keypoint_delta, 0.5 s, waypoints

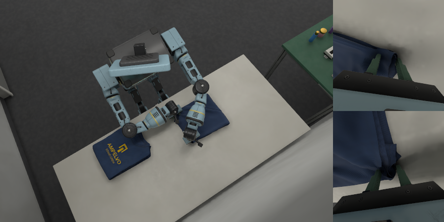R -16 1606 579, 13 99 9, -86 15 -49, 43. L 97 1607 396, 11 99 8, -85 14 -51, 43. Base. Camera 1623, -5 93 36, 100 5 0

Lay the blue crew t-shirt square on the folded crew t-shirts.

R509502506483503489519497509 L509502506519496511483502489 B500500500
